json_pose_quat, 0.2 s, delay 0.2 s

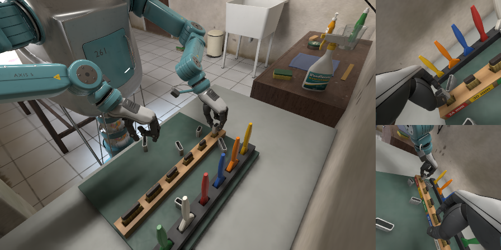R 416 -207 159, -1 0 -100, 92 38 -1, 22, tips 15 21 125, 15 73 126, 6 44 74. L 556 0 89, 10 -2 -100, -99 13 -10, 4, tips 14 -34 124, 18 -61 125, 7 -44 66. Base. Camera 714 -502 562, -35 66 -67, 89 45 -3
{"right": {"position": [0.416, -0.207, 0.159], "rotation": [0.004, -0.556, -0.831, 0.001], "gripper": 0.022, "thumb": [0.015, 0.021, 0.125], "index": [0.015, 0.073, 0.126], "middle": [0.006, 0.044, 0.074]}, "left": {"position": [0.556, 0.000, 0.089], "rotation": [0.028, -0.657, 0.753, -0.041], "gripper": 0.004, "thumb": [0.014, -0.034, 0.124], "index": [0.018, -0.061, 0.125], "middle": [0.007, -0.044, 0.066]}, "base": [0.000, 0.000, 0.000]}

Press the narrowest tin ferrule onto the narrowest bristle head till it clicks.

{"right": {"index": [0.015, 0.072, 0.125], "middle": [0.006, 0.044, 0.073]}, "left": {"position": [0.556, 0.000, 0.087], "gripper": 0.013, "thumb": [0.014, -0.026, 0.124], "index": [0.017, -0.068, 0.125], "middle": [0.007, -0.044, 0.070]}}
